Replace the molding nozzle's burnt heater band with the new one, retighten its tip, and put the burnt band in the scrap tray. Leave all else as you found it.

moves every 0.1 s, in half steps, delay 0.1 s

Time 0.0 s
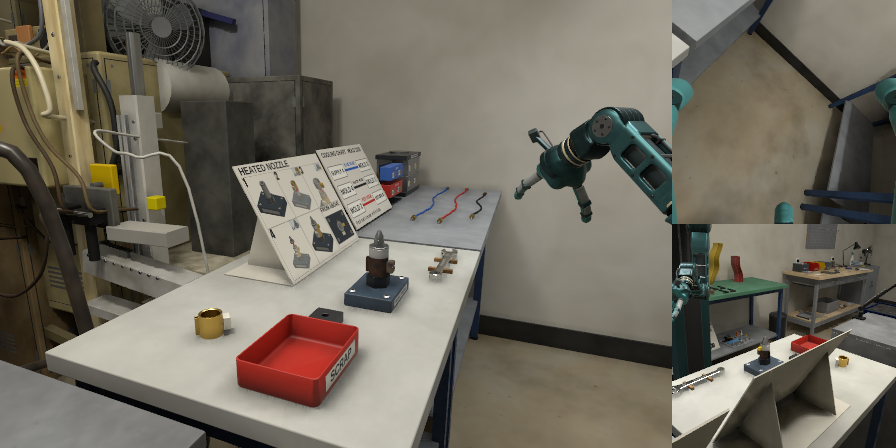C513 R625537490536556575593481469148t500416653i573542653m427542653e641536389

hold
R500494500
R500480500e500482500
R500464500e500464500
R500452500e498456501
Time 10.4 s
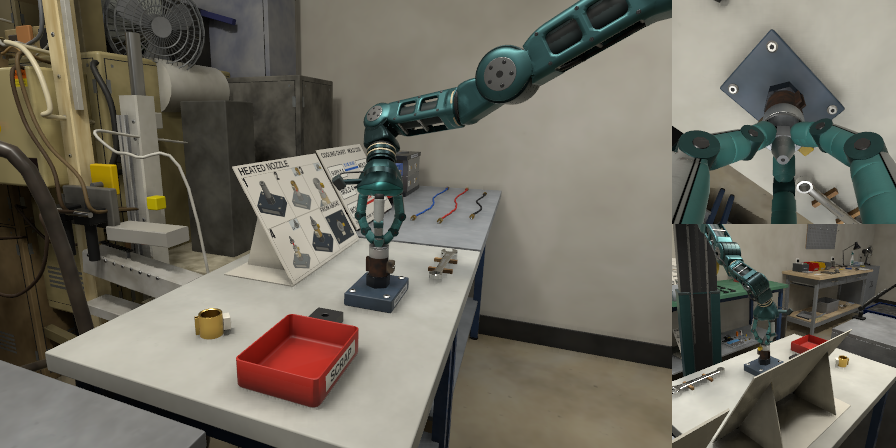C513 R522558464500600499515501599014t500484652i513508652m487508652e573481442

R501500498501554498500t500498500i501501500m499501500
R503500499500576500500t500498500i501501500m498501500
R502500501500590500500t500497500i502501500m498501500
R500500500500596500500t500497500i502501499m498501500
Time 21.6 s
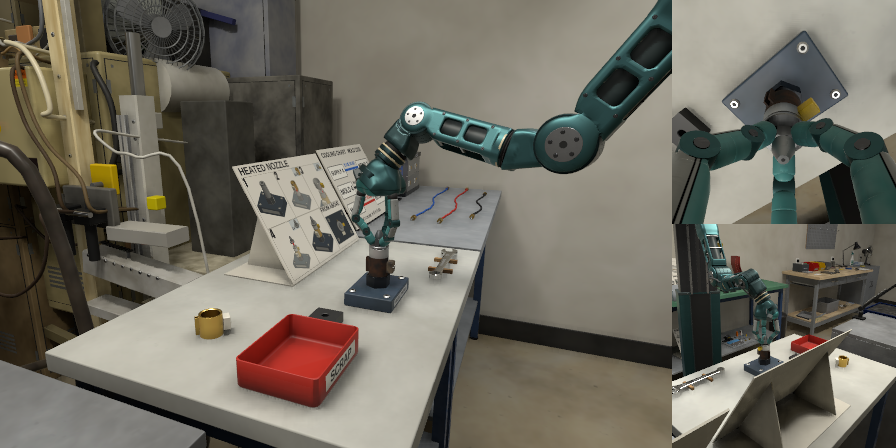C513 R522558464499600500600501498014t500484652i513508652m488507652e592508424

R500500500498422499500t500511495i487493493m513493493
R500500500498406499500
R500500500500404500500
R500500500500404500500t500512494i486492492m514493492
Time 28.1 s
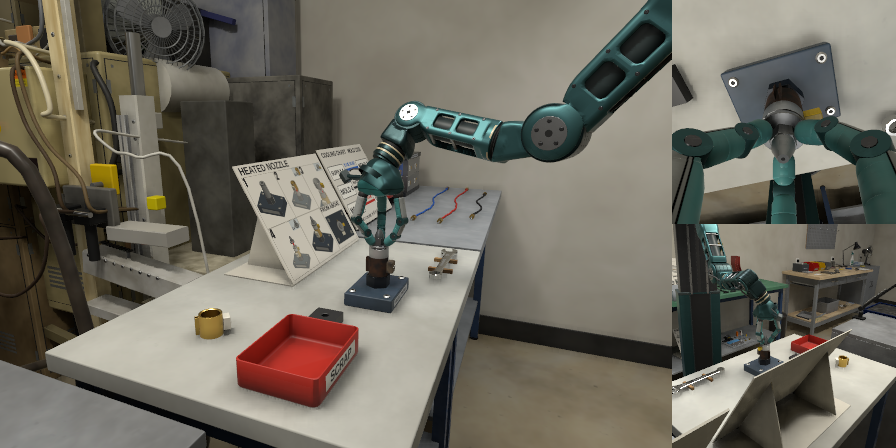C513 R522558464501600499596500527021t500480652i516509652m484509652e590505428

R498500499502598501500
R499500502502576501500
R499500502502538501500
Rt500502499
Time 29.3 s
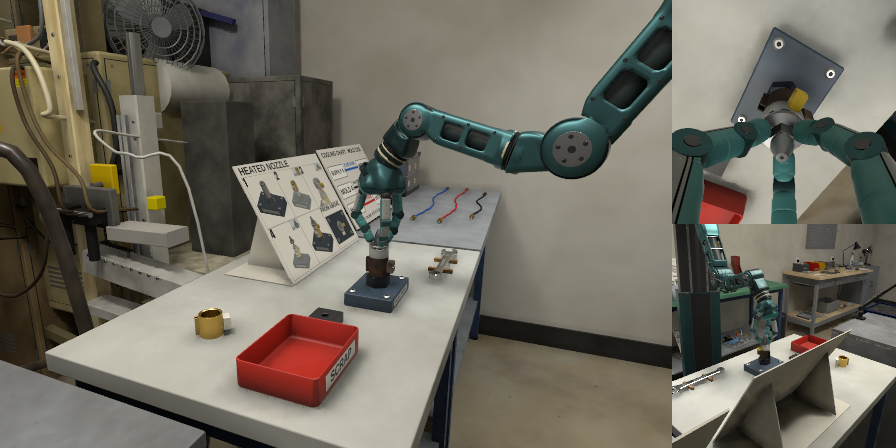C513 R522558464499600500591501458020t500479652i514508653m485508653e593510420

R499502502500470500500t500513494i485491490m517490490
R499500502500434500500t500510496i487493492m514492492
R499500502500410500500t500511495i486492491m515492491
R499500502500402500500m515491491
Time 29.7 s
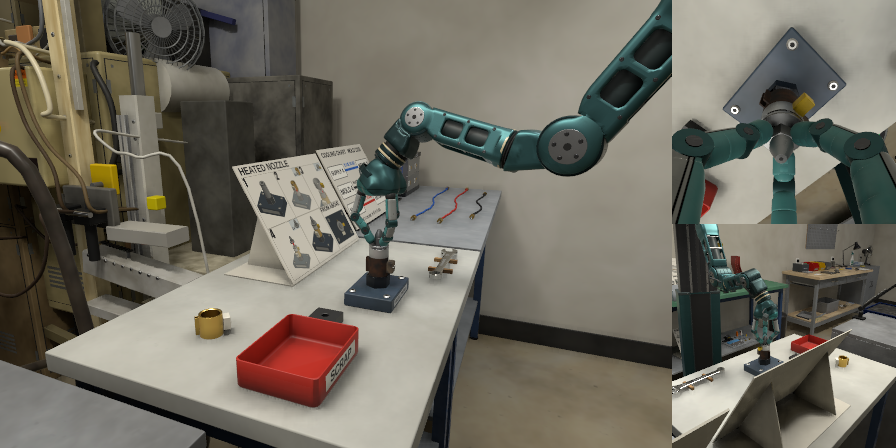C513 R522558464500600500600500490016t500481652i513508652m487507652e593509422

R497500501499402502500
R497500501497402501500
R498500499498402499500
R498500499500402500500
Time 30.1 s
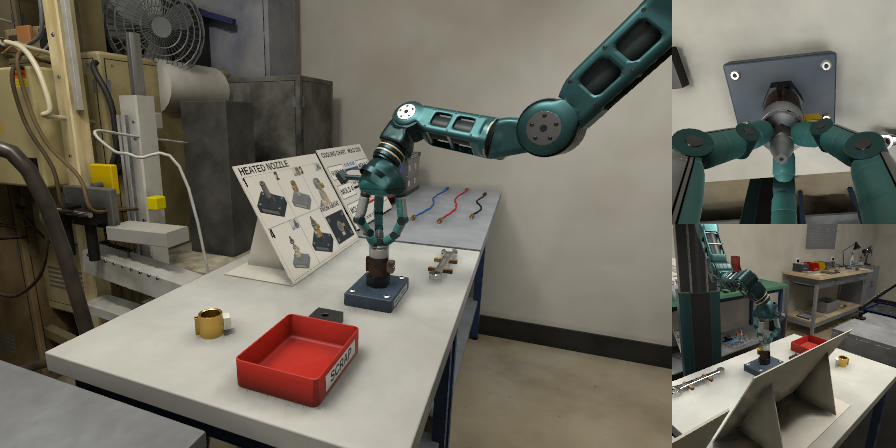C513 R522558464500600499581500559016t500481651i513508652m487507652e588502431

R497498498500406500500
R498498496500416500500
R498500496500426500500
R499498494498452499500
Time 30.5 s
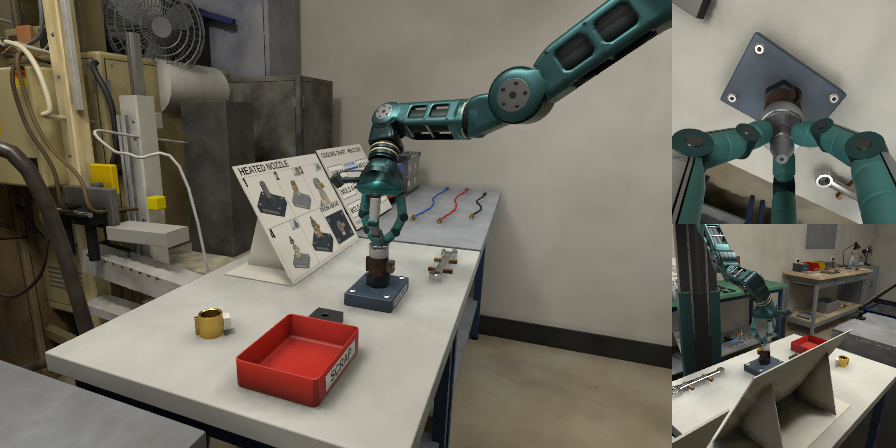C513 R522558465500600500528500596016t500481651i513508652m487507652e578489439

hold
R501500496501496498500
hold
hold
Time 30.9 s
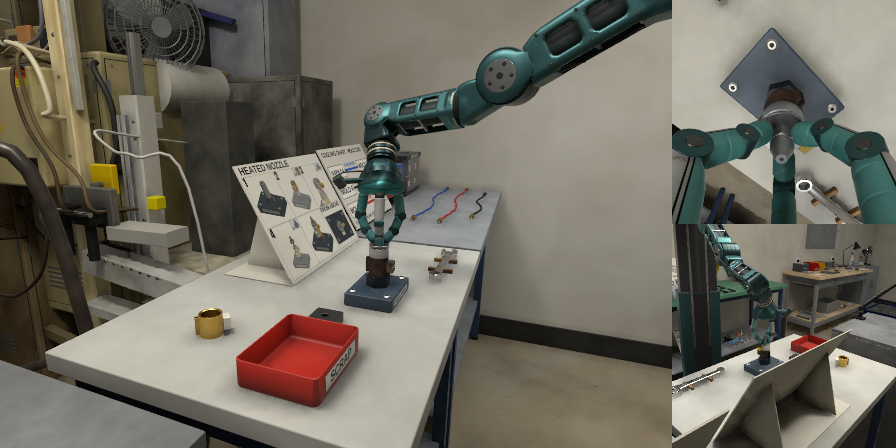C513 R522558465500600499514501599016t500481651i513508652m487507652e573482442

R499500494500506500500t500509496i488493493m512494493
R499500494500518500500t500503499i495497498m505497498
R501500496500548500500t500499500i501500500m499500500
R501500496501576498500
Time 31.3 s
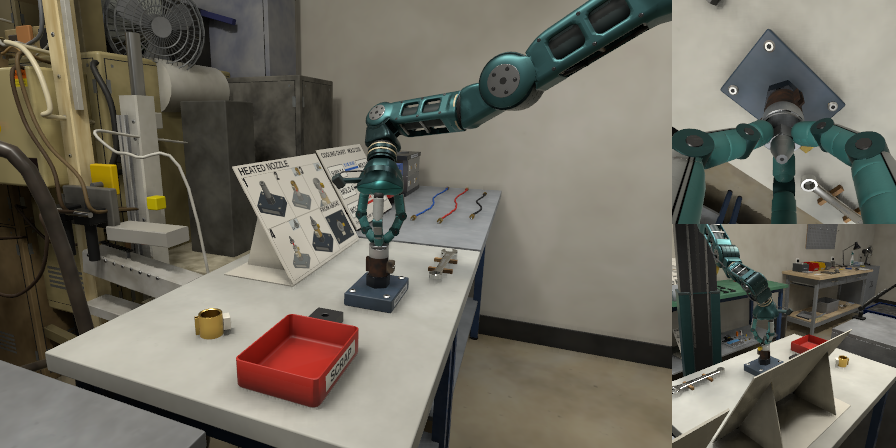C513 R522558465500600499523501597017t500481652i514508652m486508652e574484441

R501500496501592498500t500497500i501501500m499501500
R501502498502598501500t500498500
R502502501502600501500t500501500i500500499
R502502501500600500500
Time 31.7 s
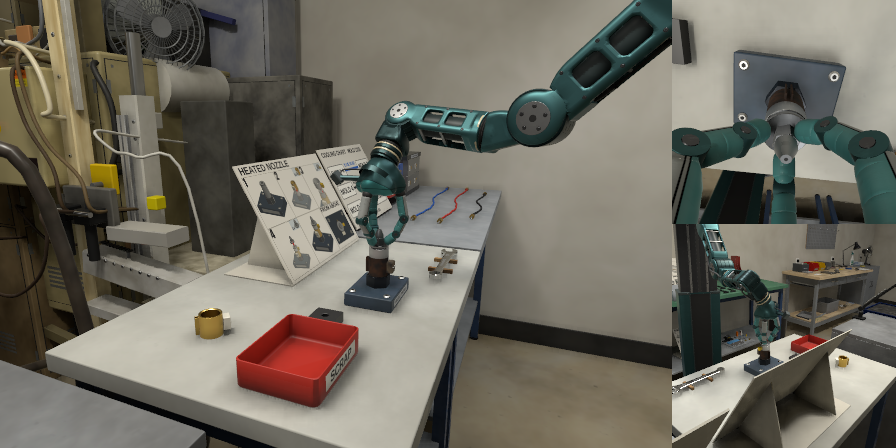C513 R522558464500600499578500563021t500479651i516509652m485509652e585499434

R500502500500600500500
R500500500502596501500
R498500499503564502500
hold
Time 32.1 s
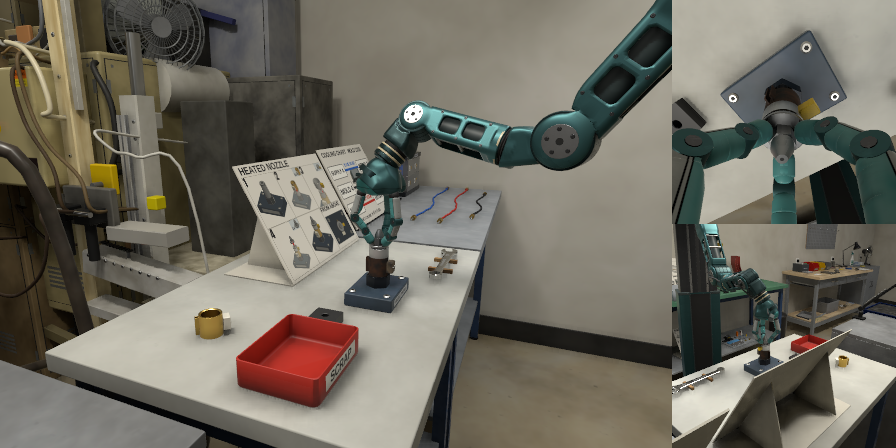C513 R522558464500600499600500499020t500481652i516509651m485509652e591507425

Ri501501500m499501500
R501500503500500500500t500499500m498501500
Rt500500501i500500501m501499500
Rt500503501i498499501m504498500
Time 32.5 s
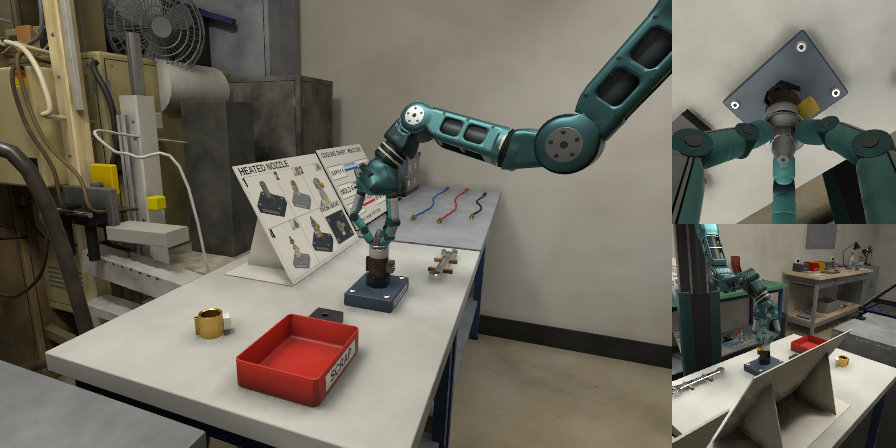C513 R522558464499600499600501494021t500480652i517510652m484509652e592508423

Ri497498501
Rt500505500i496498500m504498500
Rt500500499i496497500m499500500
Rt500502499i498499499m503498499
Rt500507497i492495496m509495495
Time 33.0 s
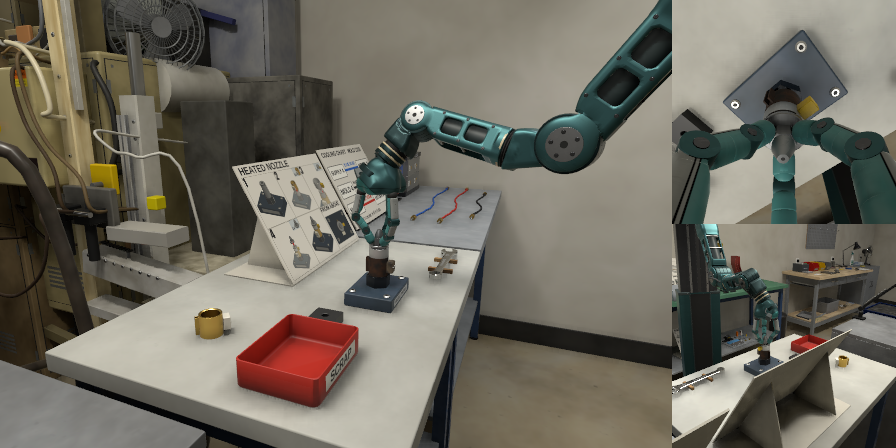C513 R522558464499600499600501494016t500483653i514508653m486508653e592508424

R501502498500494500500t500512495i487493492m515491491
R501500498500486500500t500510496i489494494m513493493
R500500500500456500500
R500500500501424498500m511493494
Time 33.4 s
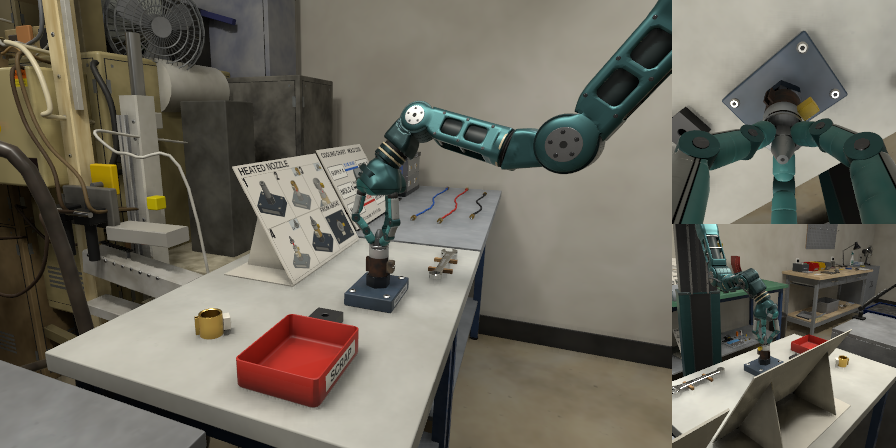C513 R522558464499600500600501498014t500484652i513508652m488507652e592508424

R500500500500406500500
R500500500498402499500t500510495m512493493
R500500500498402499500i489493493
R501500498500404500500t500509496i489494494m511493494
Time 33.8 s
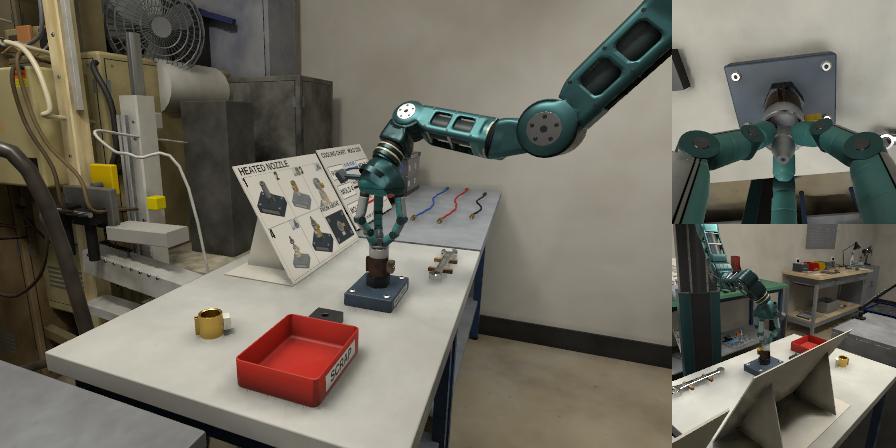C513 R522558464500600500582500558014t500484652i513508652m487507652e587501432

R501500498500410500500t500510496m512492493
R501500498498420499500t500509496m511493494
R501500498498436499500m511493494
R501500498500466500500m511493494
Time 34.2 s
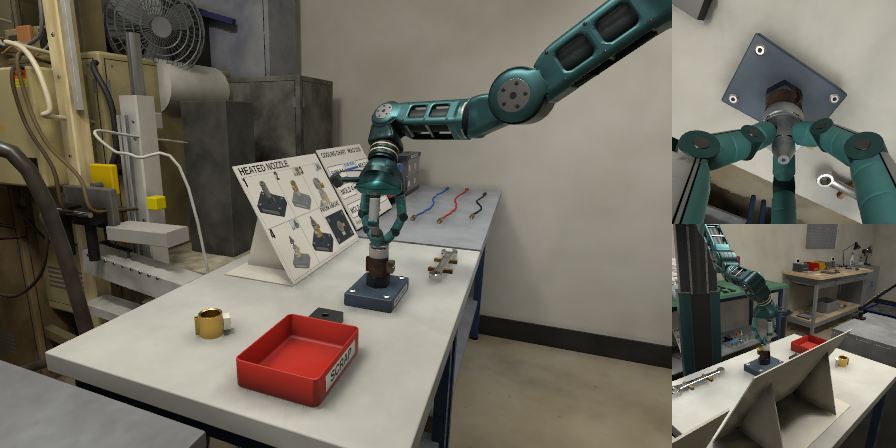C513 R522558464500600500529500596014t500484652i513508652m487507652e577487439

R501500498500490500500t500510495i488493493m513492492
Rt500511495i486492492m515491492
Rt500513494i484491491m516490490
R501500498500502500500t500508497i490495495m510494495
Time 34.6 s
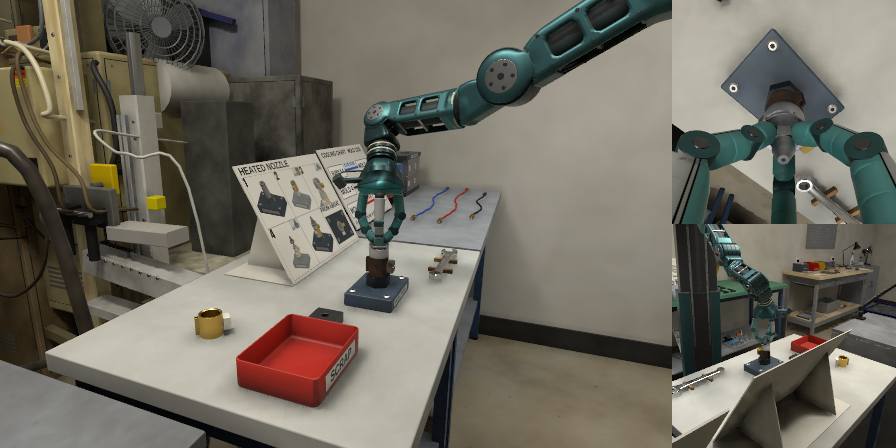C513 R522558464500600499514500599014t500484652i513508652m488507652e573482441

R502500497500508500500t500501499i498499499m502499499
R501500498500526500500t500499500i501500500m499500500
R501500498500558500500t500498500i501501500m499501500
R501502498500584500500t500498500i501501500m498501500
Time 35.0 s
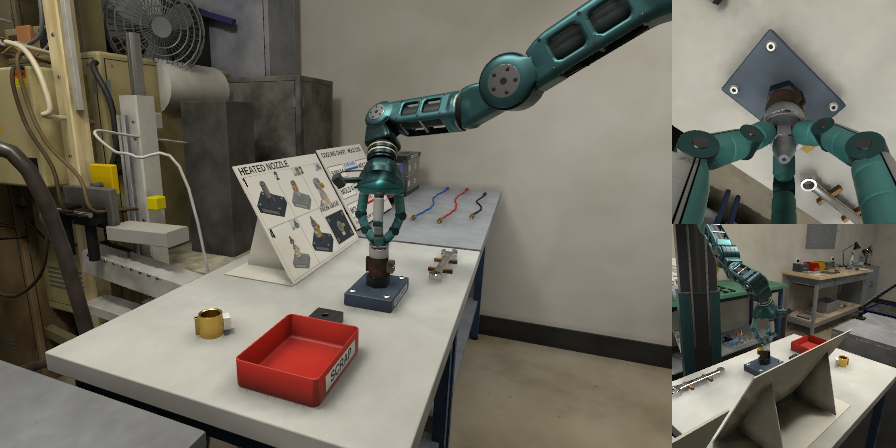C513 R522558464500600499521501598016t500483652i515508652m487508653e575485440

R501502498500594500500t500497500i502501500m498501500
R501502498500598500500t500497499i503501499m497502499
R500502500500600500500
R500500500502600501500t500499500
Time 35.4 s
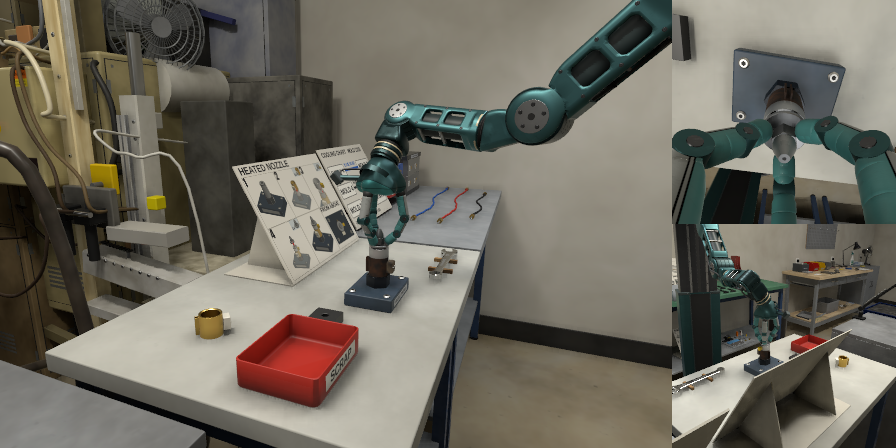C513 R522558464501600499576500565022t500480652i517510652m484509652e585499433

R500500500502600501500i502501500
R500500500502598501500i501500501m499501501
R498500499502598501500
R498500499502586501500
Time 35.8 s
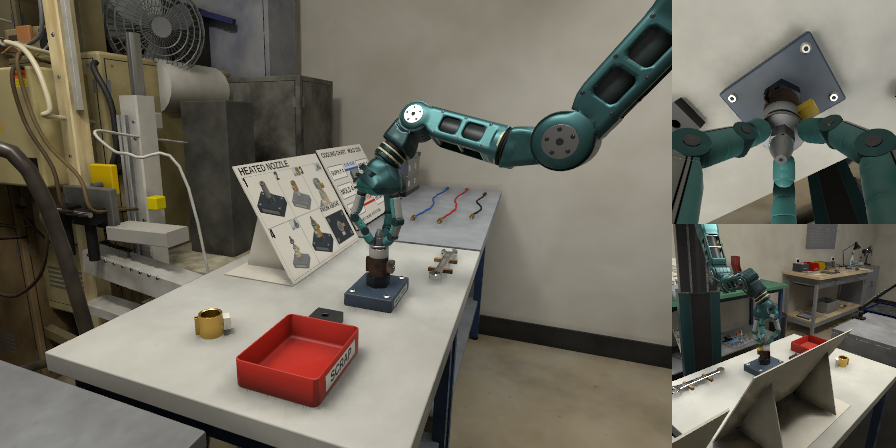C513 R522558464500600499600500497026t500479652i519511652m482510652e592508424

R498500499502550501500
hold
Rt500499500
hold
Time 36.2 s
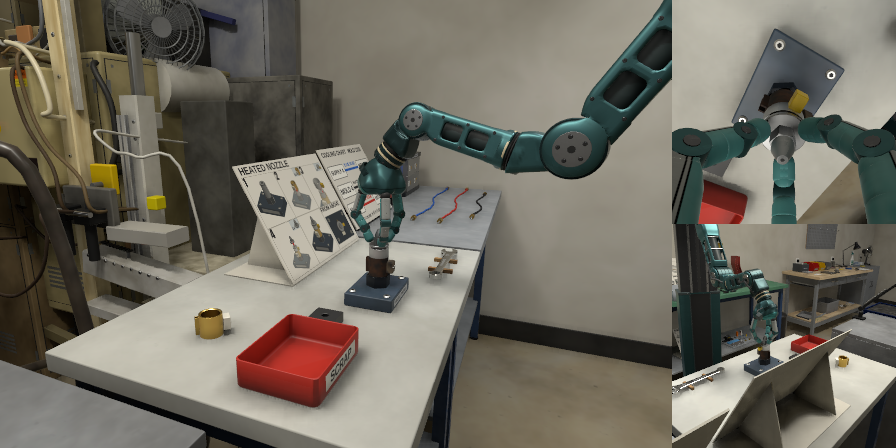C513 R522558464499600500591501458026t500479652i519511653m481511653e593510420

Rt500503500i496498500m504498500
Rt500504500i495497500m505497500
Rt500504501m501500500
Rt500504500i500500499m500500499
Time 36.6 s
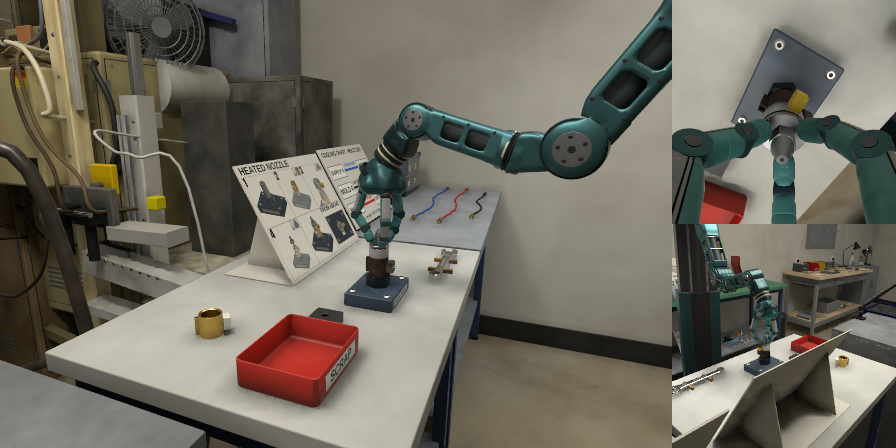C513 R522558464499600500591501458024t500481652i518510653m482510654e593510420

Rt500503499i493496497m507496497
Rt500505497i490494495m510494495
Ri491495496m510494496
Rt500505497i493496497m508496497
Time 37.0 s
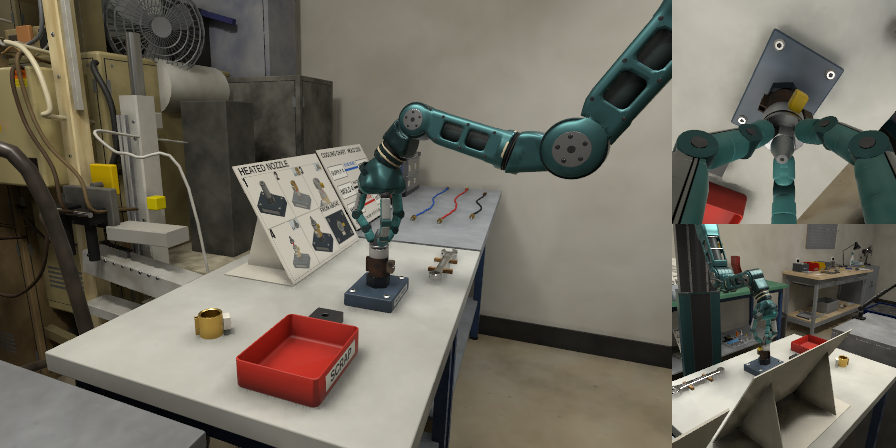C513 R522558464499600500591501458017t500482652i514508652m485509652e593510420

R500500500500498500500t500506497i493496497m508495497
R500500500500494500500t500507497i492495496m509495496
R500500500500478500500t500508496i491494495m510494495
R500500500498444499500i490494495m510494495
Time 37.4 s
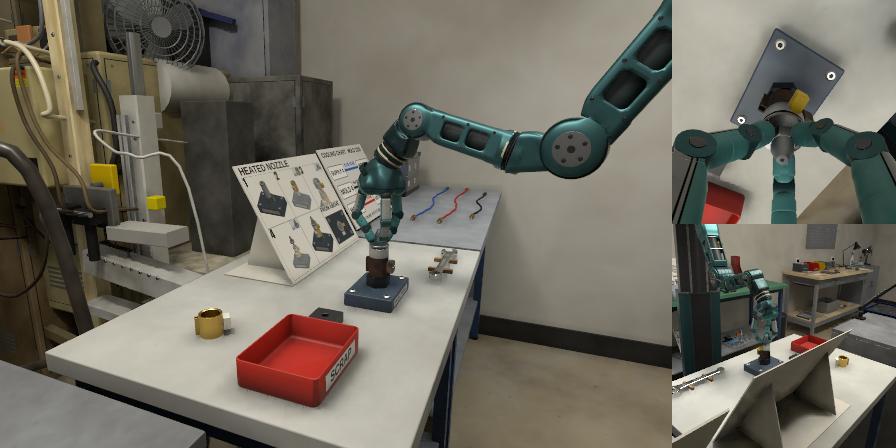C513 R522558464499600500592501461016t500483652i513508651m486508652e593510420

R500500500498416499500
R500500500500404500500
R500500500499402502500t500509497i490493495m510494495
R500500500499402502500t500510496i489492494m512493494
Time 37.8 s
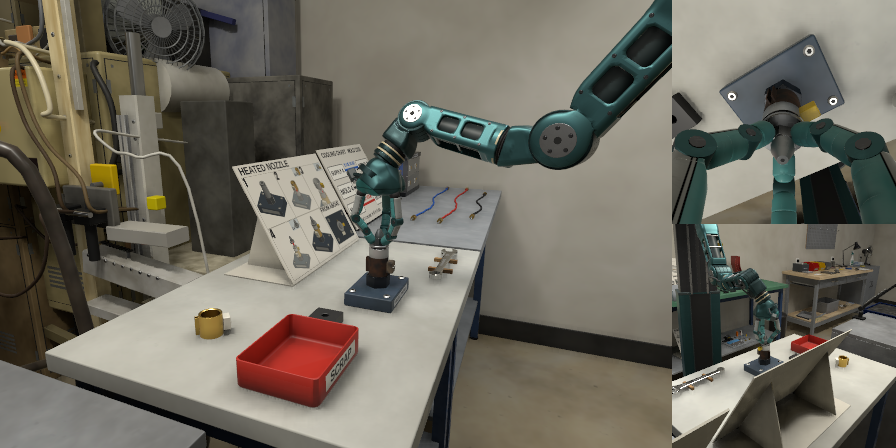C513 R522558464500600500598500521015t500483652i513508651m487508652e591507425

R501500498500402500500t500511495i487491492m513492492
R501500498500402500500i487491492m514491492
R501500498498404499500t500512495i486491492m514491492
R501500498498412499500i486490492m514491492
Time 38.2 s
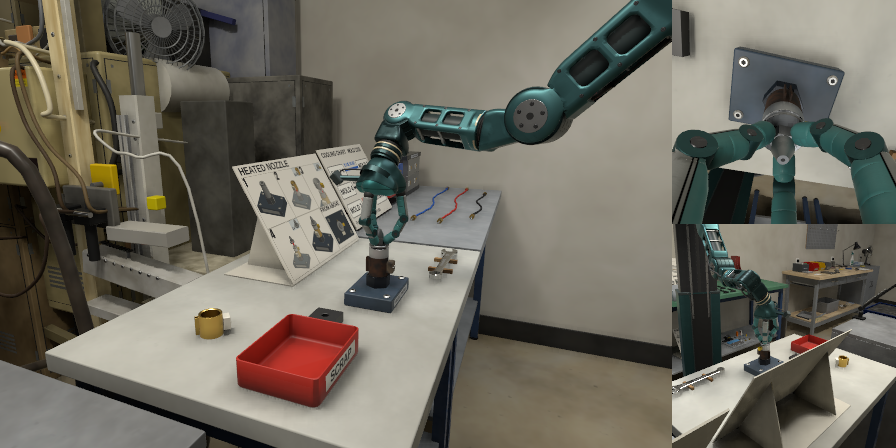C513 R522558464500600500559500581014t500483652i513508651m487507651e584498434

R499500497498420499500i486490492m514491492
R501500498498444499500i486490492m514491492
R502500497500476500500t500511494i486490491
R502500497500494500500i486490491m514491492
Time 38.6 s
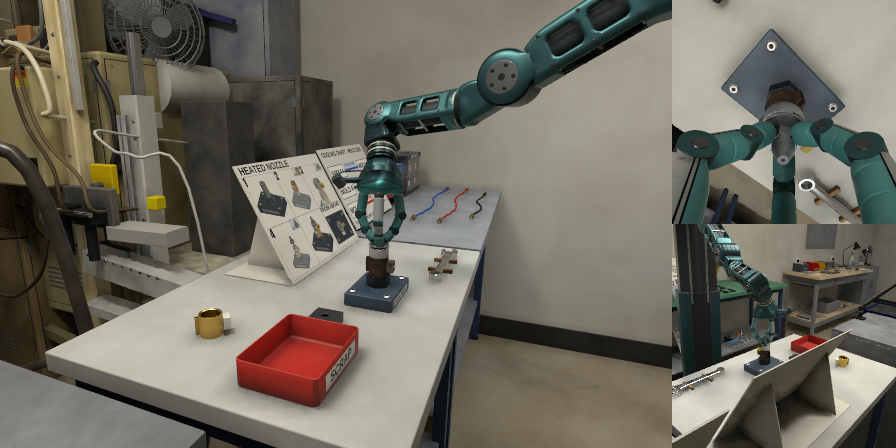C513 R522558464500600499514501599014t500484652i513508652m487507652e574482441

Ri486490491m514491491
Ri486490491m514491492
Rt500510495i487490492m513492492
R502500497500506500500t500504498i494496497m506496497
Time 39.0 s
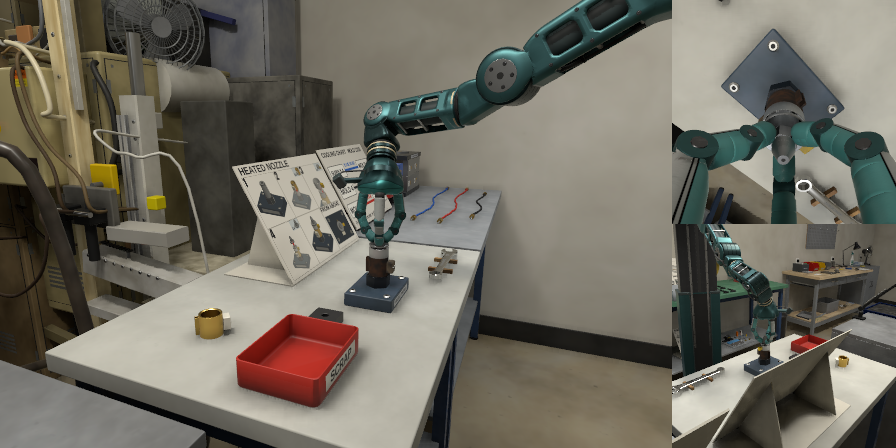C513 R522558464500600499513501599014t500484652i513508652m487507651e573482442

R502500497500512500500t500499500i500500501m500500501
R501500498500540500500i501500500m499501500
R501502498501574498500t500498500i501501500m499501500
R501502498501594498500t500498500i501501499m498501499
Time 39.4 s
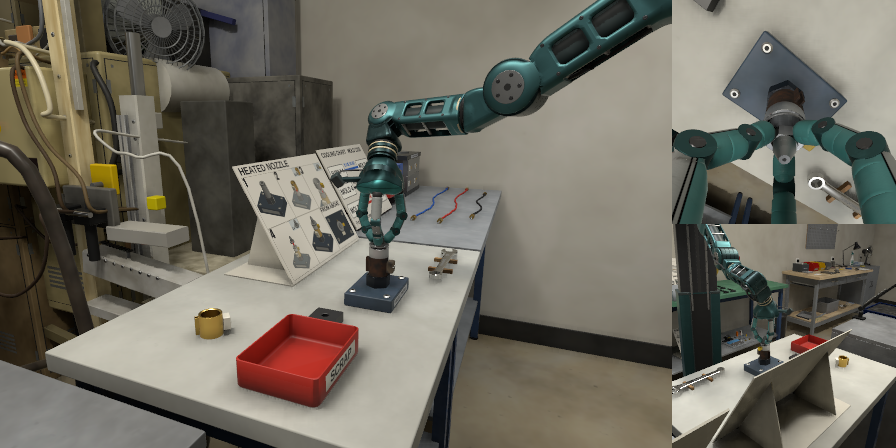C513 R522557464500600499533501595018t500483652i515509652m486508652e576486440

R502500501500600500500t500497500i502501499
R502500501501600503500t500499500m498501500
R500500500502600501500
R498500499502600501500
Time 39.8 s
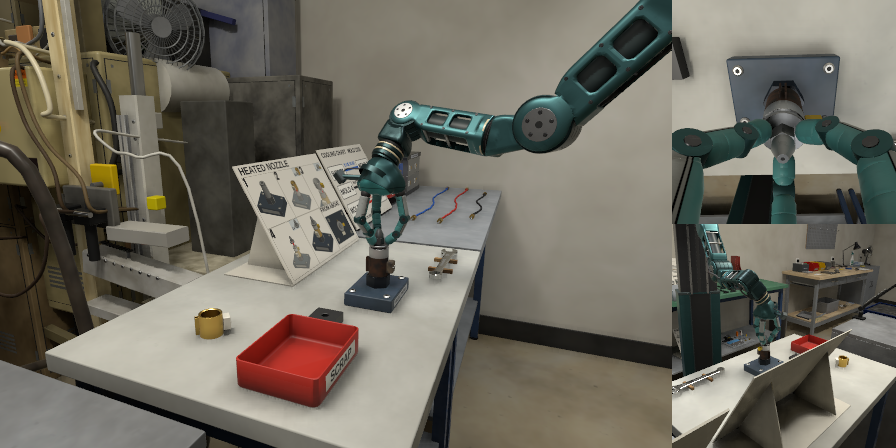C513 R522558464500600499587500550022t500480652i517510651m484509652e587501432

R498500499502600501500
R501500498502598501500t500499500i501501501m498501500
R500500500502596501500
R497500501502570501500t500499501
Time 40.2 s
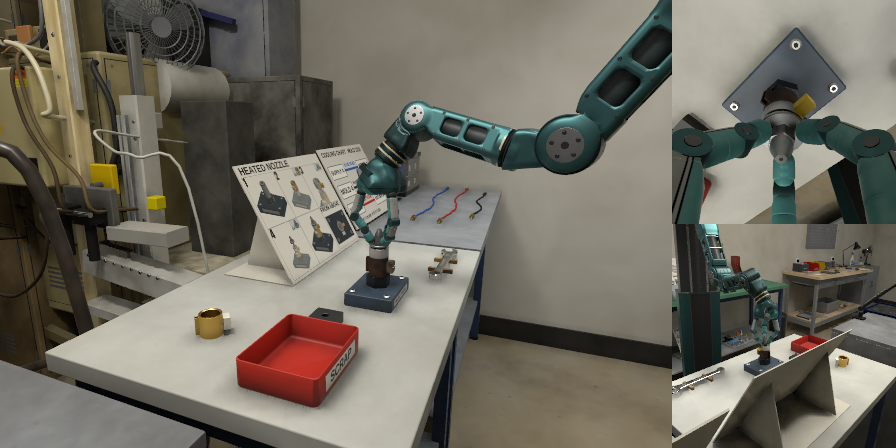C513 R522558464500600499598500479024t500479652i518510652m483510652e592508423

hold
R500500500500506500500
Ri501500500
Rt500502500i500500501m500500501
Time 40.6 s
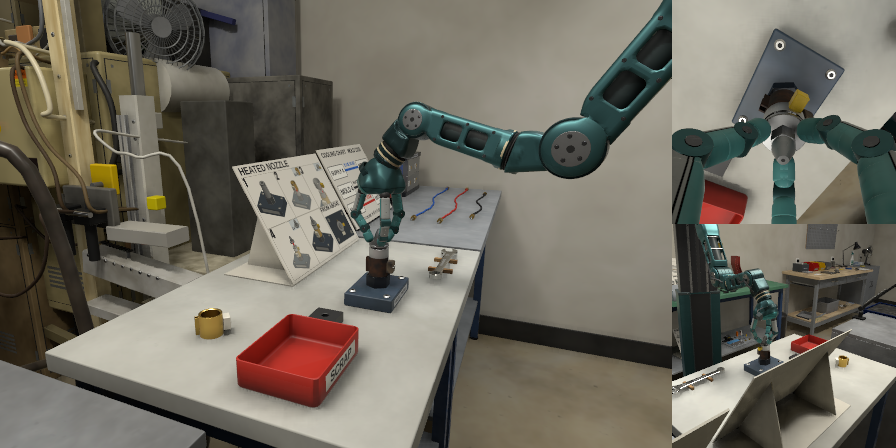C513 R522557464499600500591501458025t500479653i518510652m482511652e593510420

Rt500506500i496498501m503498501
Ri496498500
Rt500501500m501500500
Rt500505497i493496496m506496496
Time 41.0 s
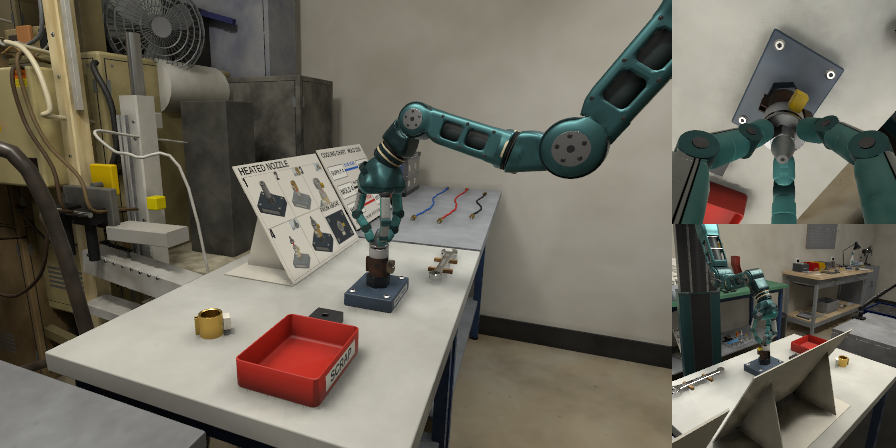C513 R522557464499600500591501458023t500482654i518510654m482510654e593510420

Rt500507496i491495495m508495495
hold
Rt500507497m507496497
Rt500507497i493496497m508495497
R501500498500496500500t500508496i492495496m509495496
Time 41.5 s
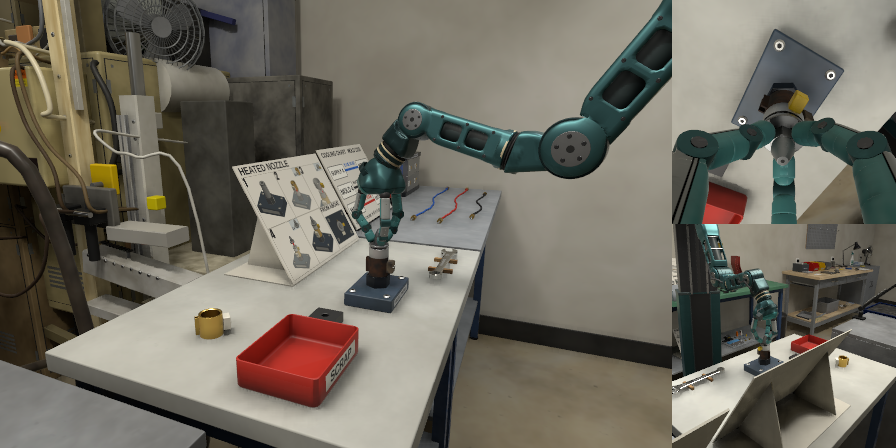C513 R522558464499600500591501458017t500483652i514508651m485509651e593510420

R501500498500490500500t500509496i491495495m510494495
R501500498500462500500t500510496i490494495
R501500498500428500500t500511495i489494494m511493494
R501500498498408499500t500512495i488493494m512493494
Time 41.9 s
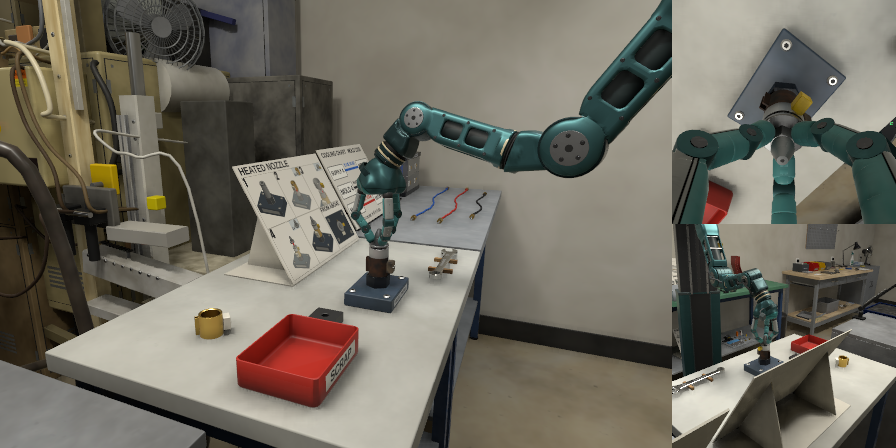C513 R522558464499600500597501477017t500483652i514508651m485508651e593509421

R501500498498402499500t500513494i487492493m513492493
R501500498500400500500i486492492m514492492
R501500498500400500500t500513494
R501500498498402499500
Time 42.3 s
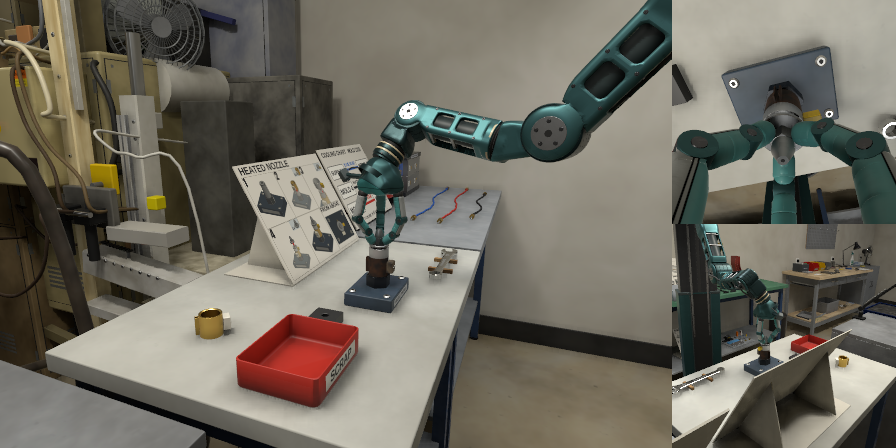C513 R522558464500600500588500547016t500483652i514508651m486508651e589504429

R501500498498402499500
R501500498498408499500
R501500498498416499500
R502500497500430500500
